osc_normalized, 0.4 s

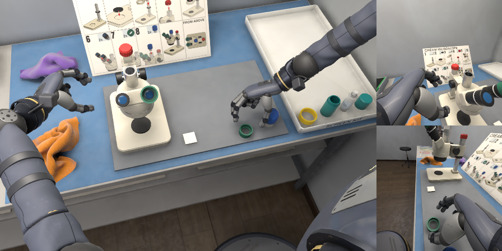R 427 -184 866, -28 41 -87, 83 56 0, 60, tips 15 10 124, 23 84 126, 6 84 125, -10 40 66, -21 39 60. L 669 172 1035, -10 -65 -75, -89 40 -24, 56, tips 15 -11 124, 24 -82 126, 6 -83 126, -10 -40 66, -21 -39 60. Base. Camera 158 287 1671, 39 -34 -86, -63 -78 2

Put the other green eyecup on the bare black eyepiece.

[-0.028, 0.037, -0.182, 0.008, 0.012, 0.001, -0.24, 0.000, 0.000, 0.000, 0.000, 0.000, 0.000, 0.000, 0.000, 0.000, 0.000, 0.000, 0.000, 0.000, 0.000, 0.000, 0.000, 0.000, 0.000, 0.000, 0.000, 0.000, -0.18, 0.000, 0.000, 0.000, 0.000, 0.000, 0.000, 0.000, 0.000, 0.000, 0.000, 0.000, 0.000, 0.000, 0.000, 0.000, 0.000, 0.000, 0.000]
